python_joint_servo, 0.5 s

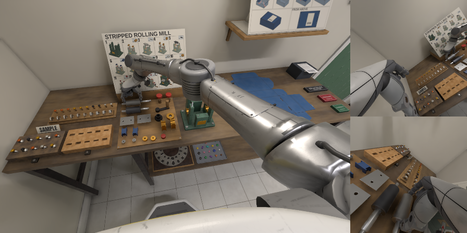R joints 84 4 -80 34 122 -55 -59, 726 144 44, 0 2 -100, -2 100 2, 47, tips 12 8 134, 18 97 136, 7 47 75, -11 44 67. L joints -2 90 48 123 95 -97 32, 435 517 445, 0 0 -100, -100 0 0, 104, tips 9 10 133, 25 -112 135, 6 -113 135, -11 -113 131. Torso joints 718. Base. Head -9 51. Camera 130 -8 602, 61 -10 -78, -16 -99 0
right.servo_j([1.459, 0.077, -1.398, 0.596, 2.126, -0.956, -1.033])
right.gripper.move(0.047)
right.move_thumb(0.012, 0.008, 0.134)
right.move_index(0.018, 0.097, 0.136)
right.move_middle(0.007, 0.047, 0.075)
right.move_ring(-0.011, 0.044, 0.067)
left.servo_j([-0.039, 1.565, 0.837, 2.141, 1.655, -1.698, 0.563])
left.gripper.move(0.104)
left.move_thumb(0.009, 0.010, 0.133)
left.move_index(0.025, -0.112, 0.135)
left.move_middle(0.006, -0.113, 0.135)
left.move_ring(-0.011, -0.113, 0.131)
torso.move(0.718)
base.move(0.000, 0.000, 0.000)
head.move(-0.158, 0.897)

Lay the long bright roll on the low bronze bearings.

right.servo_j([1.471, 0.116, -1.412, 0.670, 2.130, -0.940, -0.994])
right.gripper.move(0.032)
right.move_thumb(0.015, 0.052, 0.125)
right.move_index(0.021, 0.051, 0.127)
right.move_middle(0.007, 0.047, 0.069)
right.move_ring(-0.011, 0.045, 0.062)
left.servo_j([-0.039, 1.565, 0.840, 2.143, 1.656, -1.700, 0.564])
